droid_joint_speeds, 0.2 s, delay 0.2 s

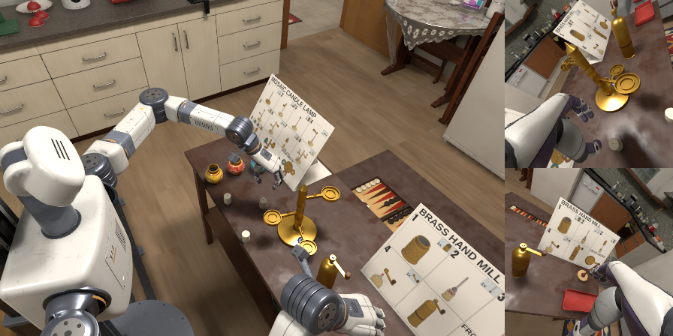R joints 78 48 -43 98 61 -99 34, 600 -291 311, 0 0 -100, 100 0 0, 96, tips 15 -12 123, 21 106 124, 4 106 125, -13 107 122, -28 104 102. L joints 90 63 -90 103 84 -54 10, 579 257 148, 0 0 -100, -84 54 0, 41, tips 15 -19 124, 24 -75 125, 6 -74 126, -10 -41 66, -22 -39 60. Torso joints 581. Base. Camera 360 -503 1044, 15 68 -72, 98 -21 0

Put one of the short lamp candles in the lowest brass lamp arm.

[0.00, 0.00, 0.00, 0.00, 0.00, 0.00, 0.00, 0.00, 0.000, 0.000, 0.000, 0.000, 0.000, 0.000, 0.000, 0.000, 0.000, 0.000, 0.000, 0.000, 0.000, 0.000, 0.000, -0.14, -0.01, -0.12, -0.02, -0.21, 0.20, 0.15, 0.57, 0.000, 0.000, 0.000, 0.000, 0.000, 0.000, 0.000, 0.000, 0.000, 0.000, 0.000, 0.000, 0.000, 0.000, 0.000, 0.000, 0.000, 0.000, 0.00]
